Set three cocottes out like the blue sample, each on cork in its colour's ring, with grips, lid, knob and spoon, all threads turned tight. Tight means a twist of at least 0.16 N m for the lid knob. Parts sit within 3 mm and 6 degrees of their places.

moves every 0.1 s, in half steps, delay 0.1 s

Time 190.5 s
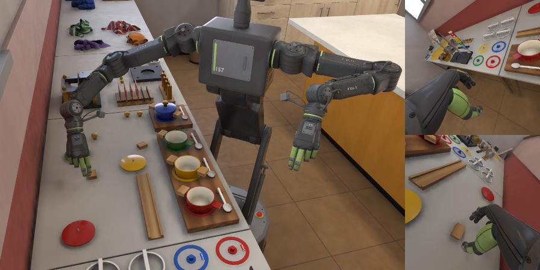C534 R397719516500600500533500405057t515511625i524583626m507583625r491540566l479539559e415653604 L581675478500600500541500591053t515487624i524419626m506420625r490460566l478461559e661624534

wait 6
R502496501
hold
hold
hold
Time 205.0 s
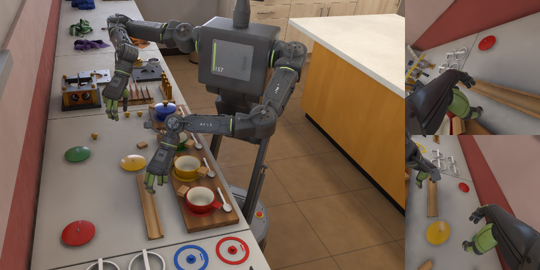C534 R428675544499600500460500408053t515513624i524581626m507580625r491540565l479539560e415624640 L467712487500600500545500589056t515489624i524417626m506417625r490460566l478461559e556656504

R507498499
L504496500
hold
hold
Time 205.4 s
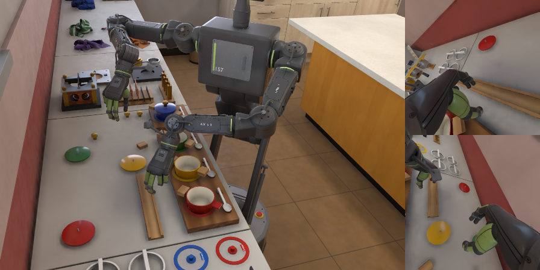C534 R428675544499600500460500408053t515513624i524581626m507580625r491540565l479539560e414624640 L467712487500600500545500589056t515489624i524418626m506417625r490460566l478461559e556656503

R504498502
hold
R504498502 B496499494
B487498480
L502496505 B476497464
B467496450
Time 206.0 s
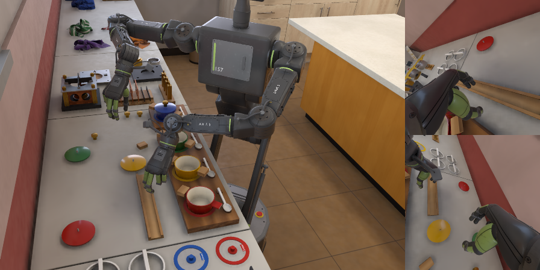C534 R427676551500600501456501410053t515513624i524581626m507580625r491540565l479539560e418624652 L463713492500600500549500587056t515489624i524417626m506417625r490460566l478461559e552656508

B460495440
B456494433
B455494431
B456495434
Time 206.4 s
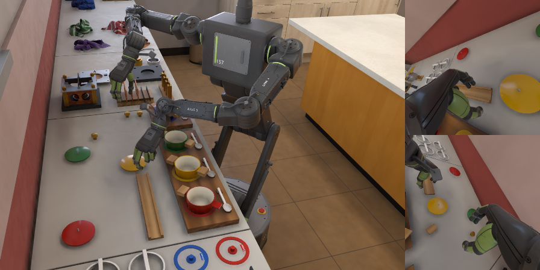C534 R426675592500600500440500420053t515513624i524581626m507580625r491540565l479539560e437624693 L451712528500600499564501577056t515489624i524418626m506417625r490460566l478461559e540656526

L502500495500500500500 B460496440
B467496450
B476497462
B486498478
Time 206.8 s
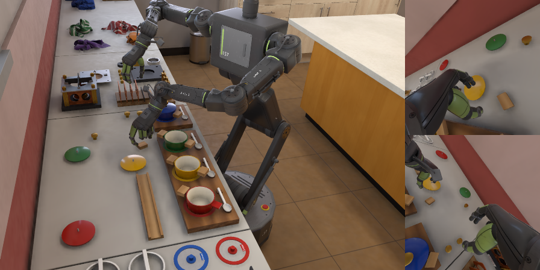C534 R432675628499600500428500431053t515513624i524581626m507580625r491540565l479539560e457625722 L446711560500600499576501565056t515489624i524418626m506417625r490460566l478461559e533656541

hold
hold
hold
hold
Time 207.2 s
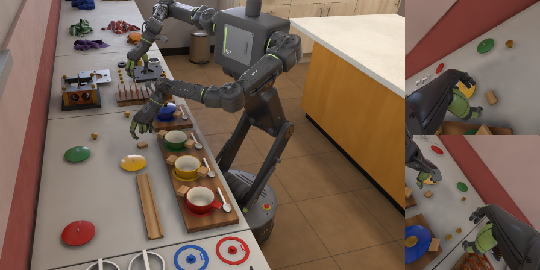C534 R433675632500600500426500433053t515513624i524581626m507580625r491540565l479539560e459625725 L445712564500600499578501563056t515489624i524418626m506417625r490460566l478461559e533656543

hold
hold
hold
hold
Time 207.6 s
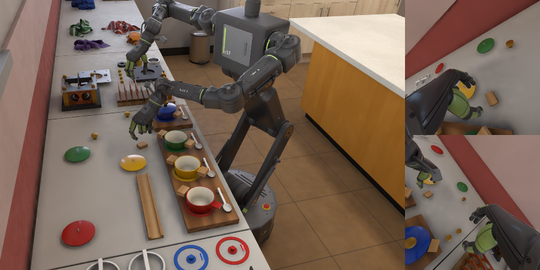C534 R433675632500600501426500433053t515513624i524581626m507580625r491540565l479539560e459624725 L445712564500600499578501563056t515489624i524418626m506417625r490460566l478461559e532656543

hold
R503498499 L502508501
L502520501
L502528501502500501500
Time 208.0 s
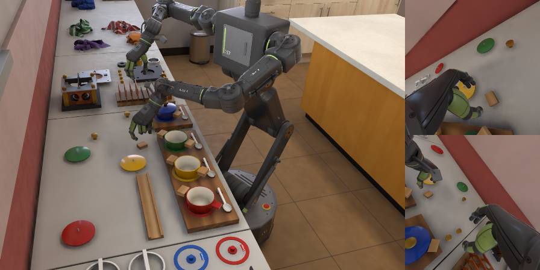C534 R433676632500600501426500433053t515513624i524581626m507580625r491540565l479539560e459624725 L445713564500600499578500563056t515489624i524417626m506417625r490460566l478461559e533657544

L503528499
L503518499
hold
hold
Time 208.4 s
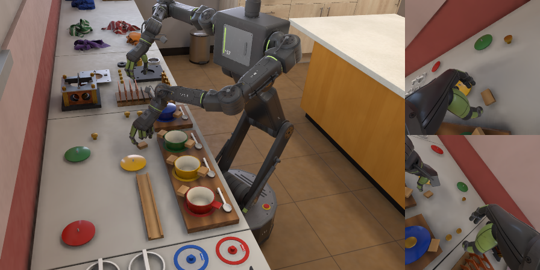C534 R433676632500600501426500433053t515513624i524581626m507580625r491540565l479539560e459624725 L445719564500600500578500563056t515489624i524418626m506417625r490460566l478461559e533659545

hold
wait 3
L500508511500502500500
L495520522
L493532525498502499500
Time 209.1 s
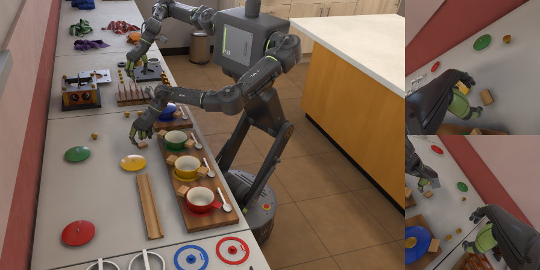C534 R433676632500600501426500433053t515513624i524581626m507580625r491540565l479539560e459624725 L444721566500600500578500562056t515489624i524417626m506417625r490460566l478461559e532660547

L496536520498502499500
L499530513500502500500
L501522503
L503512499
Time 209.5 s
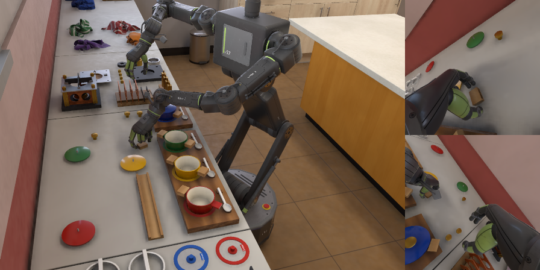C534 R433676632500600501426500433053t515513624i524581626m507580625r491540565l479539560e459624725 L443727569501600500579500561056t515489624i524418626m506417625r490460566l478461559e531663551

hold
hold
hold
Lt500488500i500511500m500512500
hold
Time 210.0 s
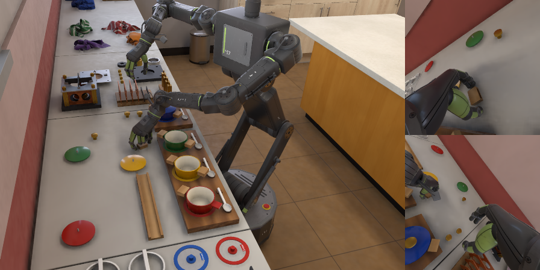C534 R433676632500600501426500433053t515513624i524581626m507580625r491540565l479539560e459624725 L443729569500600500579500561051t515486625i524420626m506420625r490460566l478461559e531663552

Lt500488500i500513500m500512500
Lt500496500m500505500
Lt500498499i500502499m500501499
Lt501490497i499503498m500503498r500500498l501500498
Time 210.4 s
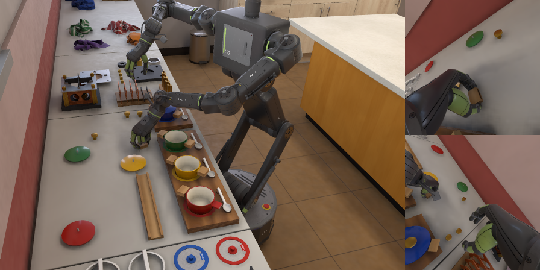C534 R433676632500600501426500433053t515513624i524581626m507580625r491540565l479539560e459624725 L443728569500600500579500561036t515480625i524429626m506429626r490460566l478461559e531663552

Lt502484496i499506498m500505498r500500497
Lt502484496i499507498m500506498r500500497l501500497
Lt501485497i499509498m500508498r500500497
Lr500500497l500500498
L502486501r500500497l500500498
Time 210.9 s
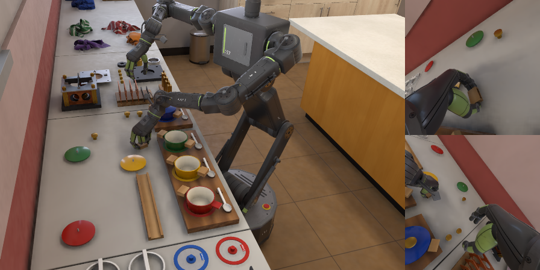C534 R433676632500600501426500433053t515513624i524581626m507580625r491540565l479539560e459624725 L443729569500600500579500561034t515478624i524429625m506429625r490460562l479461556e531663552

L502470501r500500497l500500498e495484491
L503448499e495472482
L503424499r500499497l500499498
L512412488
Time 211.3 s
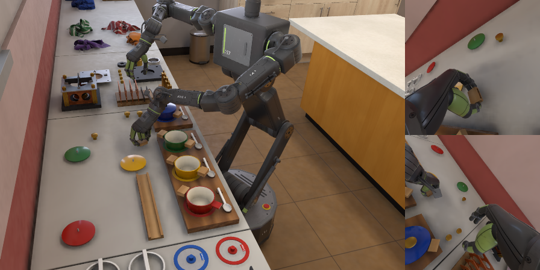C534 R433676632500600501426500433053t515513624i524581626m507580625r491540565l479539560e459624725 L443723569500600500579500561034t515478624i524429625m507429625r491460559l479460554e531660549

L527416468500496500500
L546438446500494500500r499499499l500499499
L560470428500492500500e551486435
L570492417500490500500e561492435
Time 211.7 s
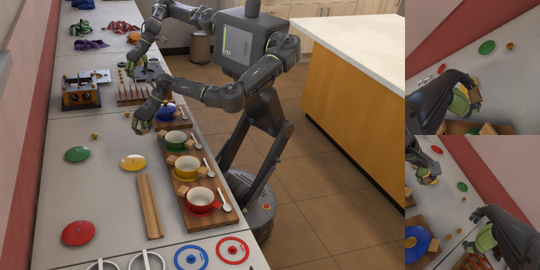C534 R433676632500600501426500433053t515513624i524581626m507580625r491540565l479539560e459624725 L449705561500600499577500564034t515478624i524429625m507429625r490459557l478459552e538654535

L570498415501490498500i499508499r500498499l500499499e568494440
L572498416501490498500
L572500416500490500500
L570500417500490500500
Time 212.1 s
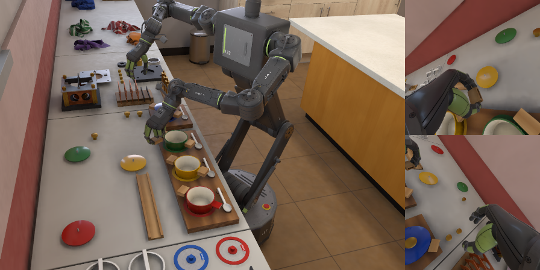C534 R433676632500600501426500433053t515513624i524581626m507580625r491540565l479539560e459624725 L465705542500600500572500569034t515478624i524429626m507429625r490457556l478458551e554653523

L570498415500490500500e577488460
L570498417500492500500e577484464
L570498415500490500500e577484470
L570498415501490498500
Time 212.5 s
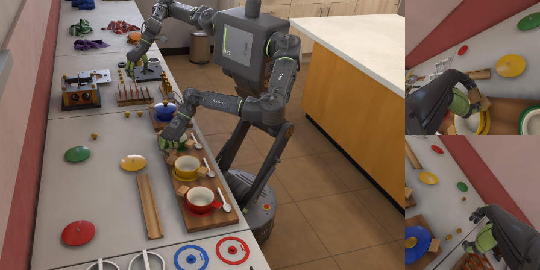C534 R433676632500600501426500433053t515513624i524581626m507580625r491540565l479539560e459624725 L478705526500600500568500574034t515478624i524429626m507429625r490457556l478458551e567651517

L572498416501490498500
L572498416500490500500
L572498416500490500500
L570498415500490500500e567478492
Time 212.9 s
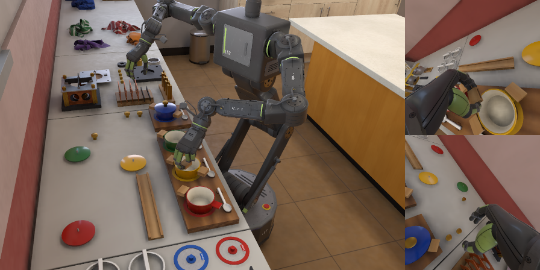C534 R433676632500600501426500433053t515513624i524581626m507580625r491540565l479539560e459624725 L493705507500600500562500579034t515478624i524429626m507429625r490457556l478458551e584648513

L570500415500490500500e563476495
L570498417499490502500
L570498417499490502500
L570498417500490500500
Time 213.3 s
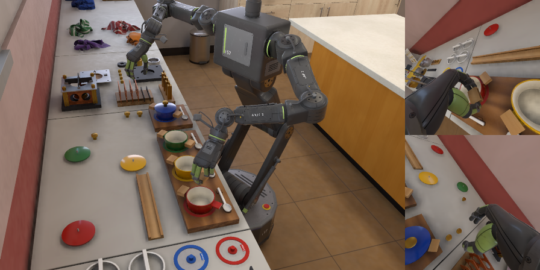C534 R433676632500600501426500433053t515513624i524581626m507580625r491540565l479539560e459624725 L510705486500600500555500584034t515478624i524429626m507429625r490457556l478458551e601643512

L570498415500490500500
L568506421500492500500
L559524430498492499500
L544538450498494499500e508500501
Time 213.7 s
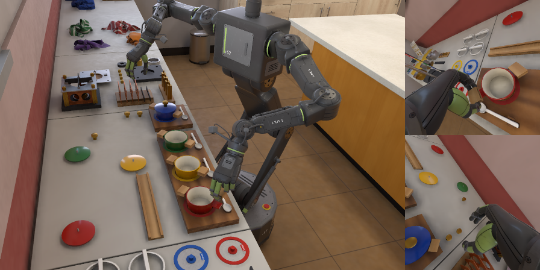C534 R433676632500600501426500433053t515513624i524581626m507580625r491540565l479539560e459624725 L525707468500600500549500587034t515478624i524429626m507429625r490457556l478458551e609642513

L521546477
L507534494
L501516503
hold
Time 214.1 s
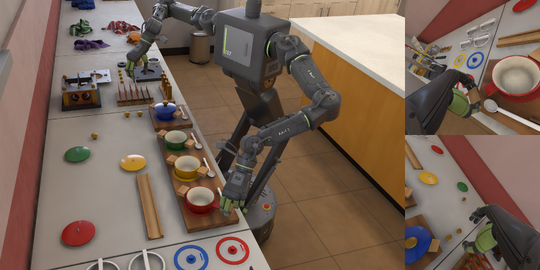C534 R433676632500600501426500433053t515513624i524581626m507580625r491540565l479539560e459625725 L529715463500600500547500588034t515478624i524429626m507429625r490457556l478458551e608643513

hold
hold
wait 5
L499496502
hold
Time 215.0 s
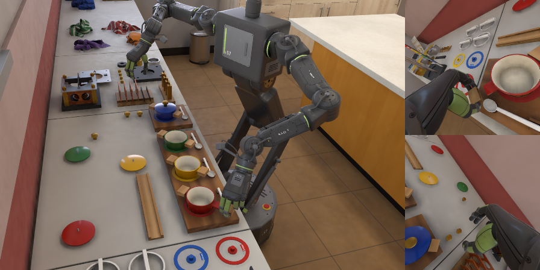C534 R433676632500600501426500433053t515513624i524581626m507580625r491540565l479539560e459624725 L529716463500600500547500588034t515478624i524429626m507429625r490457556l478458551e608643513

hold
hold
L492500508501502503500
L484502512501504503500
L486502511502504501500
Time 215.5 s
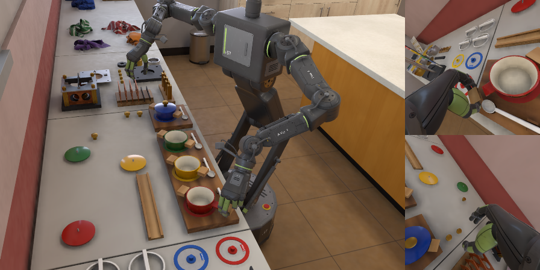C534 R433676632500600501426500433053t515513624i524581626m507580625r491540565l479539560e459624725 L527716464499600500548500588034t515478624i524429626m507429625r490457556l478458551e608643513

L493500506
L494498504
L493496506
L492496508
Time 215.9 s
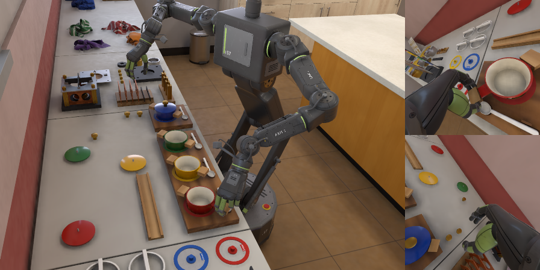C534 R433676632500600501426500433053t515513624i524581626m507580625r491540565l479539560e459624725 L525716466499600501549500587034t515478624i524429626m507429625r490457556l478458551e606644513

L493498506
L496498505
hold
hold
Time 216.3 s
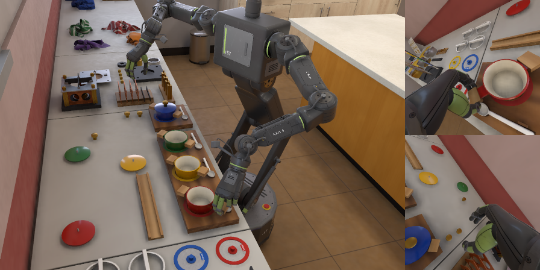C534 R433676632500600501426500433053t515513624i524581626m507580625r491540565l479539560e459624725 L524716466499600501549500587034t515478624i524429626m507429625r490457556l478458551e606644513

hold
L494496504
L488496508
L485498509
L484498511
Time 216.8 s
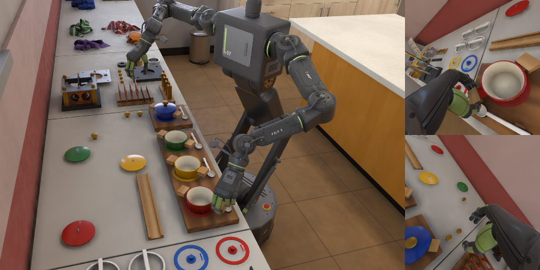C534 R433676632500600501426500433053t515513624i524581626m507580625r491540565l479539560e459624725 L522716467499600501549500587034t515478624i524429626m507429625r490457556l478458551e605645513

L489496510
L492496508
hold
hold
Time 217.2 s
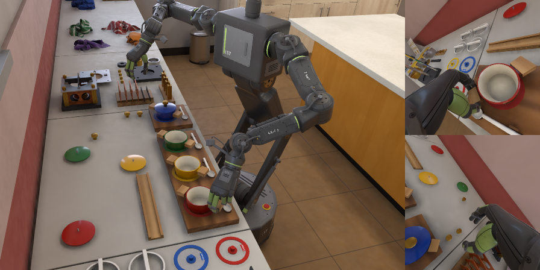C534 R433676632500600501426500433053t515513624i524581626m507580625r491540565l479539560e459624725 L520716469499600501549500587034t515478624i524429626m507429625r490457556l478458551e603645513

Lt503485497
hold
hold
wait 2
R497506501500492500500t500503500i500499500m500499500 Lt501492499i500504499m499504499
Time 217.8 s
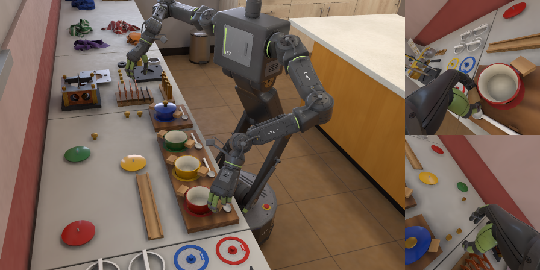C534 R433676632500600501426500433053t515513624i524581626m507580625r491540565l479539560e459624725 L519716469499600501549500587034t515478624i524429626m507429625r490457556l478458551e603645513

R491514500500480500500t501508499i499496499m500496499r500500499l500500498 Lt499500500i500501500m500501500
R486526502500468500500t500503500i500498500m500498500r500500501l500500499 Lt500502500i500498500m500498500
R482534501498456499500t500508499i500495499m500495499r499500499l500500499 Lt500504500i500496500m500495500
R478540501498448499500t500498500i500499500m500499500r499500501l500500501 Lt500507500i500490500m500491500r500501502l500501501
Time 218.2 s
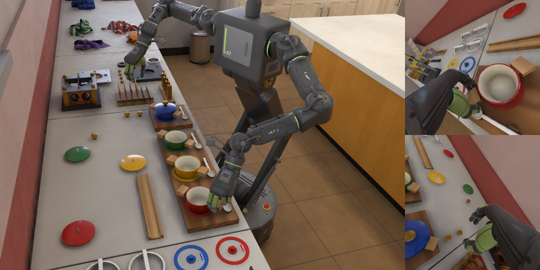C534 R430681632500600501444501417044t515519624i524577625m507577625r490540565l479539559e460624726 L519716469499600501549500587039t515481624i524427626m506427625r490457556l478458551e603645513

R476542500497446501500r500500501 L501496503t500506500i500492500r500503503l501502504
R476544500497444501500 L501482503t500503500r500501505l500501503
R476544500500444500500 L506466507500502500500i500499500r500501503l501502505
R477546498500442500500 L520452524500506500500r500500502l500500503
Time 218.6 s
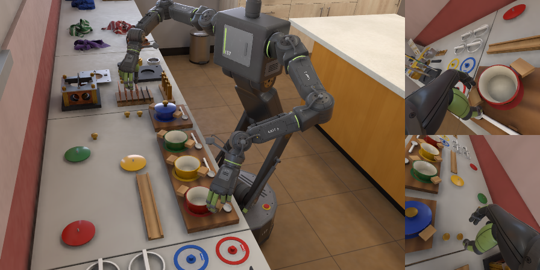C534 R424691632500600500481500402045t515516624i524577625m507577625r490540566l479539560e457629723 L519712469499600501550500587052t515487624i524419626m506420625r490459561l478460555e604644512

R477548498499442502500 L533444545500510500500r500500502l500500503
R478548499497442501500 L539436559500514500500r500500502l500500502
R478552499499442502500 L544434568500516500500r500500502
R477558498499446502500 L545436570500516500500r500500502
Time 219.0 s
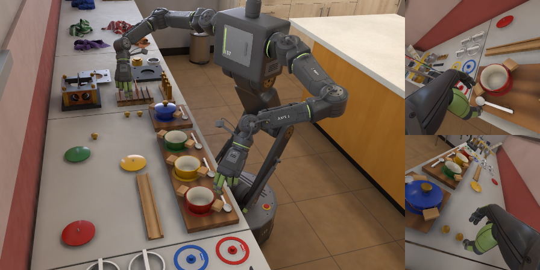C534 R419703631500600500524500403046t515516624i524577625m507577625r490540566l479539560e452640714 L527699481499600500558501582052t515487624i524419626m506420625r490459563l478460558e617637515

R477562498500450500500 L547436571501516498500r500500502l501500501
R485558500500462500500 L547436571501516498500r500500502
R493548501499478502500e491524465 L547436571501516498500
R498528504 L545438570500516500500r500501501l500501501
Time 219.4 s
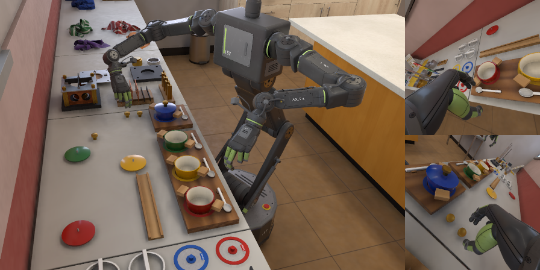C534 R415716631501600500550499413046t515516624i524577625m507577625r490540566l479539560e449649703 L537686496500600499567501574052t515487624i524419626m506420625r490459565l479460559e631630520

R499506502501498503500 L542444564502514501500
L534454552503512499500
L523466537501510498500
L513482519
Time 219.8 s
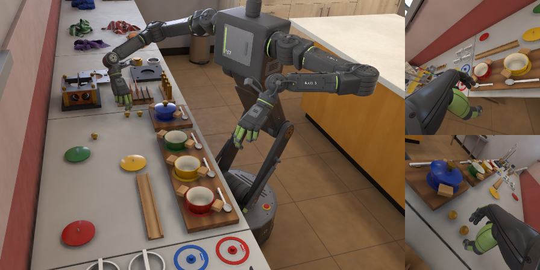C534 R415717631500600500551500414046t515516624i524577625m507577625r490540566l479539560e448650702 L544676508500600499574500568052t515487624i524419626m506420625r490460566l478461560e640624526

hold
hold
hold
hold
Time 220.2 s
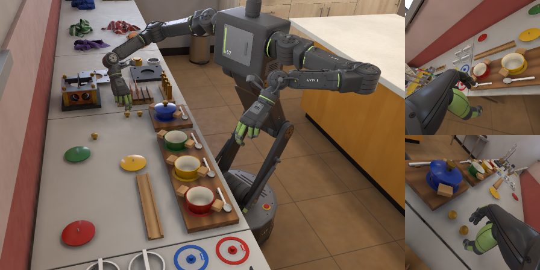C534 R415717631500600500551500414046t515516624i524577625m507577625r490540566l479539560e448650702 L545675508500600500574500567052t515487624i524419626m506420625r490460566l478461560e640624527

hold
hold
R501498503
R498498504
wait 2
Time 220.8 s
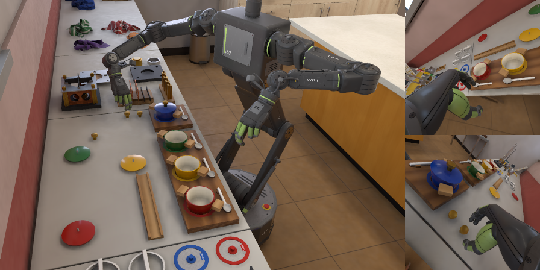C534 R414717631500600500551500414046t515516624i524577625m507577625r490540566l479539560e448650702 L545675508500600500574500567052t515487624i524419626m506420625r490460566l478461560e640624527

hold
R506510496
R509524491
R508532492
R503534497
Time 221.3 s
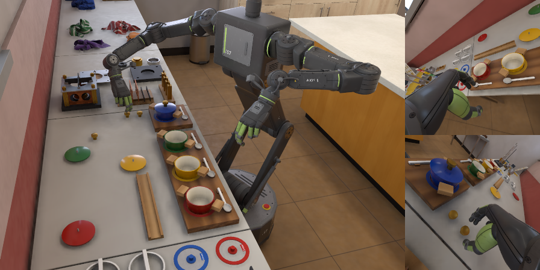C534 R415719630500600500551500414046t515516624i524577625m507577625r490540566l479539560e448651701 L545675508500600500574500567052t515487624i524419626m506420625r490460566l478461560e640624527

R504528500
R504520502
hold
R502500501
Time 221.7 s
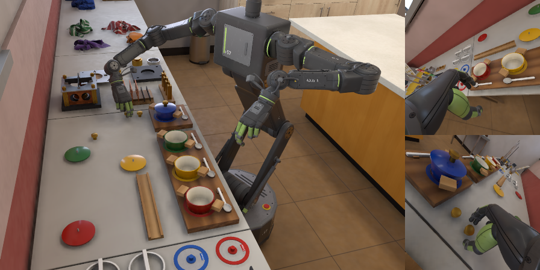C534 R416726630500600500551500414046t515516624i524577625m507577625r490540566l479539560e449654699 L545675508500600500574500567052t515487624i524419626m506420625r490460566l478461560e640624527

R500498500
hold
Rt500506500i500494500m500495500
Rt500512500i500488500m500489500
Ri500488500m500489500
Rt500510500i500488500m500489500
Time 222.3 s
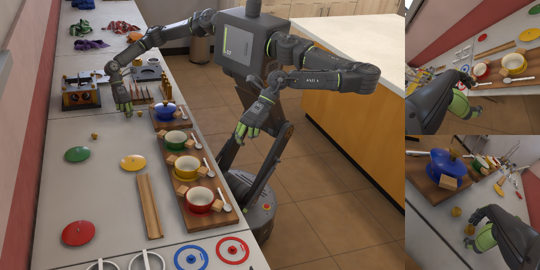C534 R416726630500600500551500414029t515524624i524568625m507569625r490540566l479539560e449654699 L545675508500600500574500567052t515487624i524419626m506420625r490460566l478461560e640624527

Rt500509500i500497500m500490500
Rt500503499i499498499m499500499r500500499
Rt501513495i499494497m499497497r500500497l500500498
Rt502516494i499491497m499495496l501500497 L501498503
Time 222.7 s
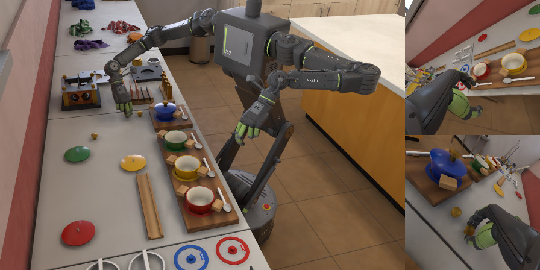C534 R416726629500600500551500414022t515527625i524565626m506564625r490540566l479539560e449654699 L545675508500600500574500567052t515487624i524419626m506420625r490460566l478461560e640624527

Rr500500497
Rt502516496i498489497m500493498r500500497l501501497
R502494501r500500497
R500482500r500500497l500500498
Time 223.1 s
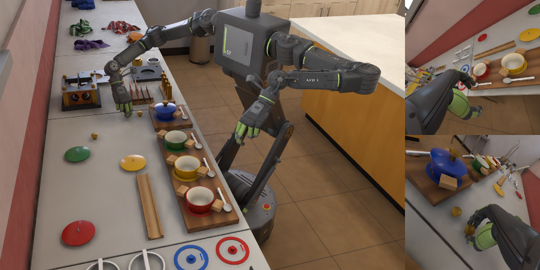C534 R416726630500600500551500414020t515529624i524565625m506563624r490540562l479540556e449654699 L545675508500600500574500567052t515487624i524419626m506420625r490460566l478461560e640624527

R494470499500502500500r500500497l500500498
R470464493500506500500
R446462489501512498500r500501498l500501498
R425464482500516500500t502518494i498488496m500493497l500501498
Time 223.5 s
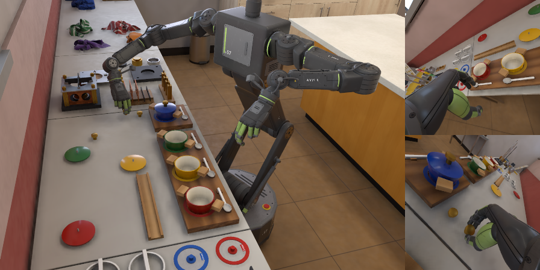C534 R413721629500600500549500413020t515529624i524565625m506563624r491540559l479540553e448653699 L545675509500600500574500567052t515487624i524419626m506420625r490460566l478461560e640624527

R416466478500520500500t502521493i498487496m500492497
R418468479500520500500t503523492i498485495m500491496r499501499l500501499
R423472481499516502500
R438478486499514502500r499501499
